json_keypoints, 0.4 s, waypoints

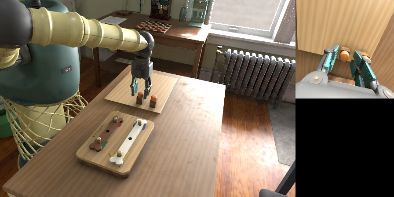R 595 79 69, 0 0 -100, 98 20 0, 46. Camera 1048 -632 597, -42 72 -55, 84 54 6
{"arm": {"points": [594.5, 79.9, 189.1, 562.9, 72.9, 68.9, 627.2, 86.1, 69.2]}}

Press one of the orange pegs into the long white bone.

{"arm": {"points": [594.3, 79.6, 185.7, 579.0, 76.0, 65.6, 610.9, 82.6, 65.8]}}
